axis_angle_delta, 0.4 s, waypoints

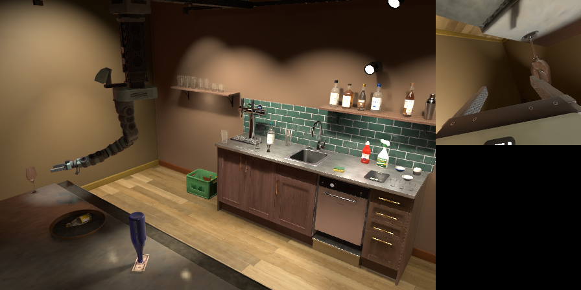R 673 -283 137, 95 -29 -12, 30 95 9, 110. Base. Camera 982 2662 1213, -53 -79 -32, -83 56 0

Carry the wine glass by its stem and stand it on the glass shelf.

position: 2.8 3.3 -1.6; rotation: 0.01 1.00 0.01 5.7; gripper: 7.0
base: 0.0 0.0 0.0
